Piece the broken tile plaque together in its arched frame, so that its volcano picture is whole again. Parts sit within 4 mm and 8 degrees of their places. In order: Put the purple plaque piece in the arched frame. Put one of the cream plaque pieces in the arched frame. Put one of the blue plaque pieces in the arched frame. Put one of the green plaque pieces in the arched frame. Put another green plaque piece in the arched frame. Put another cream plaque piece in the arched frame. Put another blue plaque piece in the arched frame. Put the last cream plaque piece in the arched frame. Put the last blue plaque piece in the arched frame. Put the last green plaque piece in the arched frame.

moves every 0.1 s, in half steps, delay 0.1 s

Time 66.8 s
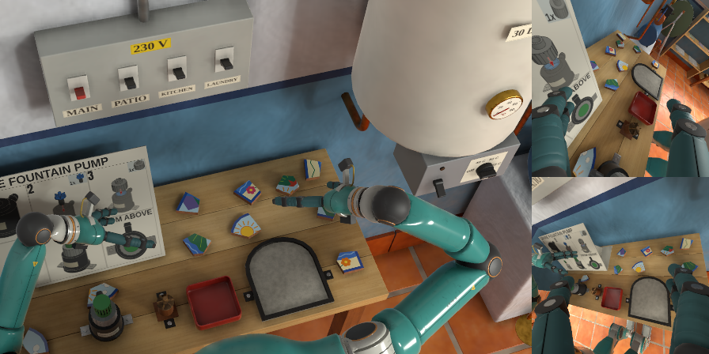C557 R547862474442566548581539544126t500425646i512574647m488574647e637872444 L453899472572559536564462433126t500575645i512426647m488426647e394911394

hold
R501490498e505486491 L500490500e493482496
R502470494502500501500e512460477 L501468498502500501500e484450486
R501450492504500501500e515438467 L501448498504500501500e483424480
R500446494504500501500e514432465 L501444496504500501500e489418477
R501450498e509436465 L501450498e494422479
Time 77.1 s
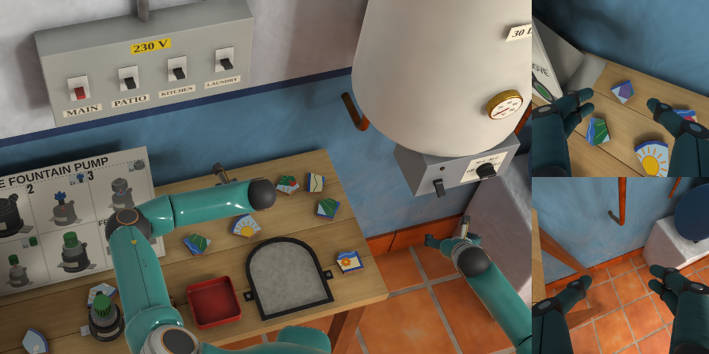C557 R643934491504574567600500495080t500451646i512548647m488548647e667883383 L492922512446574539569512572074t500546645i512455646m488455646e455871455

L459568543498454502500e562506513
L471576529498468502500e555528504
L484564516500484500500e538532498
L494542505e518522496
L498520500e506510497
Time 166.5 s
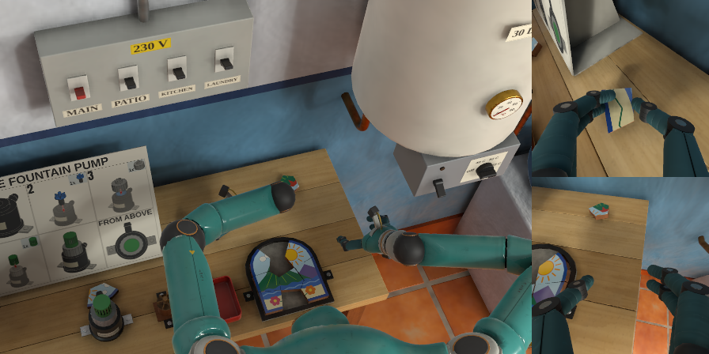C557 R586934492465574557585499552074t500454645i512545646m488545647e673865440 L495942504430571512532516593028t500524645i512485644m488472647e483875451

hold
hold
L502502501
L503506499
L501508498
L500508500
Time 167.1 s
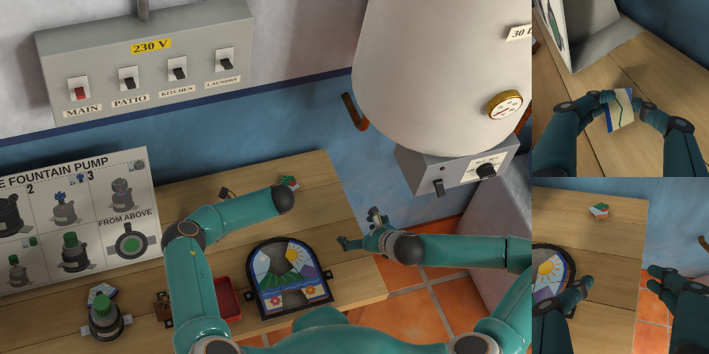C557 R586934492465574557585500552074t500454645i512545646m488545647e673865440 L495944504430571512532516593028t500524645i512485644m488472647e484876451

L500506500
L500506500
L500504500m500517495
L500504500
L500504500
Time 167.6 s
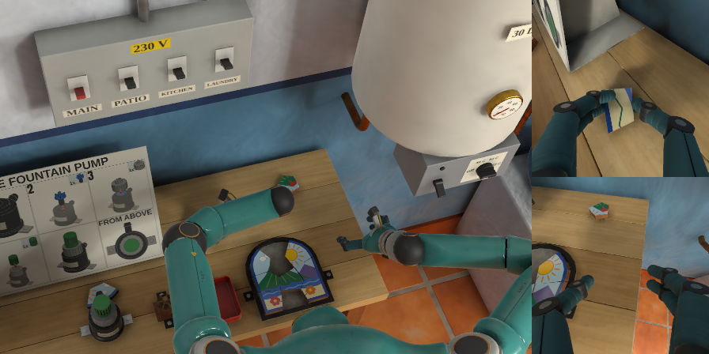C557 R586934492465574557585500552074t500454645i512545646m488545647e673865440 L495945504430571512532516593028t500524645i512485644m488472647e484877451

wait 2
Lt500495499m500509498
L500504500t500499500m500500501
Lt500501500i500498500m500498500
L498500499t500503500i500497500m500498500
L498486499t500504500i500495500m500497499
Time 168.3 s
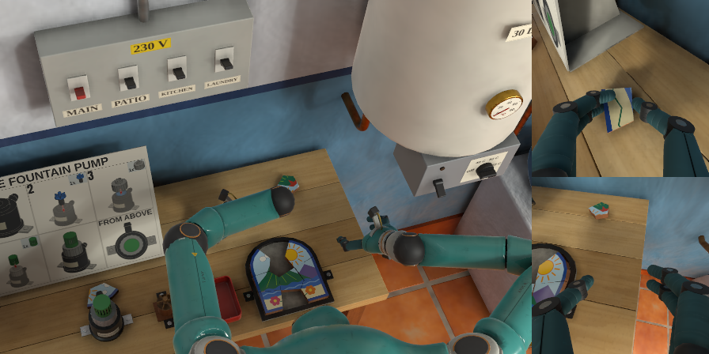C557 R586934492465574557585500552074t500454645i512545646m488545647e673865440 L495946504430571512532516593030t500525645i512485644m488470647e485877451

L500470500t500508500i500488501m500494499
L500460500i500487502m500495499
L500464500i500489502m500499500
L500480500i500493501m500502500
Li500496501
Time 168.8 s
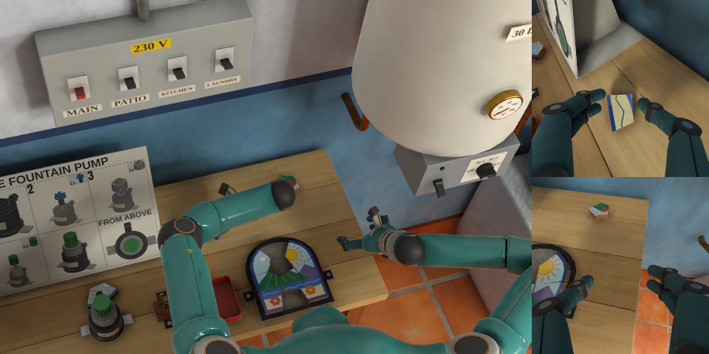C557 R586934492465574557585500552074t500454645i512545646m488545647e673865440 L495938504430571512532516593047t500533645i512471646m488466646e482873451

hold
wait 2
Lt500507503i500493502m500494502
Lt500517504i500480503m500481503
Lt500534502i500471502m500472502
Lt500532499i500465498m500465498
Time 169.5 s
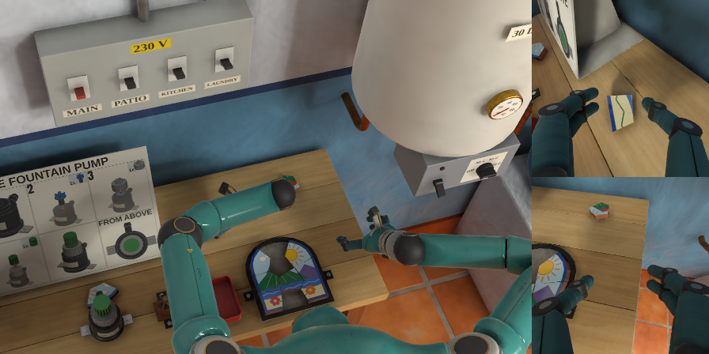C557 R586934492465574557585500552074t500454645i512545646m488545647e673865440 L495938504430571512532516593070t500544648i512457649m488457649e482872452

Lt500525497i500475497
Li500485497
Lt500506498
hold
L500498500t500497499i500504500m500504500
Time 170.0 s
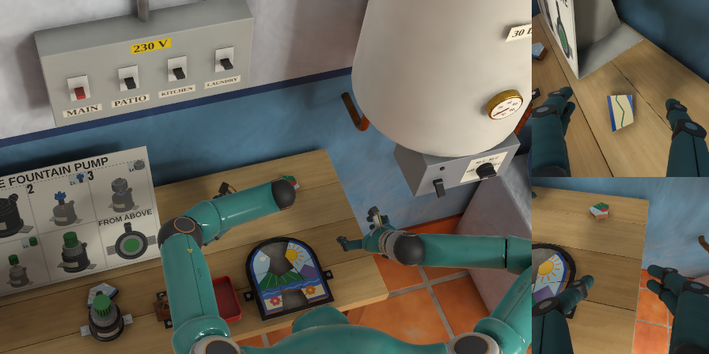C557 R586934492465574557585500552074t500454645i512545646m488545647e673865440 L495938504430571512532516593126t500574646i512426647m488427647e482872452

L500492500498502499500t500488500i500512500m500512500
L500484500499508497500t500488500i500512500m500512500e487478502
L498484499499520494500t500489500i500511500m500511500e472464499
L497488498498532492500t500493500i500511500m500511500e455466493
L497492498497540489500t500495500i500511500m500511500
